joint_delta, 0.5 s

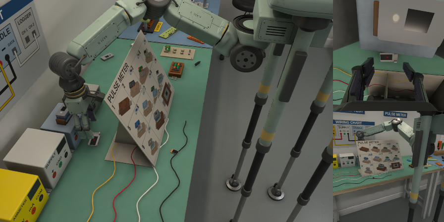R joints 4 118 -118 78 -50 76 -128, 721 292 836, -12 -2 -99, 13 -99 0, 74. Torso joints 601. Base. Camera 330 922 1550, 14 -72 -68, -98 -20 1

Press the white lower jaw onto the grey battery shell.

R506483506514479489513500 B500500500
